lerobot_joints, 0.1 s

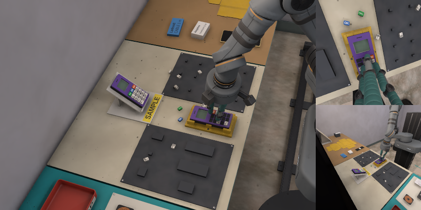R joints 63 -89 24 129 -33 33 11, 419 -64 836, 11 -17 -98, 48 -86 20, 24. Torso joints 689. Camera 265 735 1830, 27 -59 -76, -94 -34 -7
{"j1.pos": 62.8, "j2.pos": -88.9, "j3.pos": 23.6, "j4.pos": 129.1, "j5.pos": -33.2, "j6.pos": 32.8, "j7.pos": 10.5, "grip.pos": 19, "t1.pos": 689.3}

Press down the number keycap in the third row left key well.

{"j1.pos": 63.4, "j2.pos": -88.7, "j3.pos": 26.3, "j4.pos": 128.8, "j5.pos": -35.1, "j6.pos": 30.5, "j7.pos": 13.0, "grip.pos": 20, "t1.pos": 688.3}
